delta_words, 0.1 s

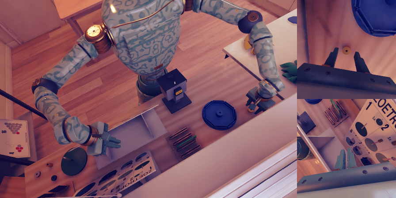R -236 620 171, 41 91 2, 5 0 -100, 8. L 408 843 388, 0 100 0, -47 0 88, 47. Base. Camera 1609, -15 85 50, 99 17 0

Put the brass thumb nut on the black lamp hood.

R right 0 open 1 L left 1 down 16 tipaway 0 B500500500
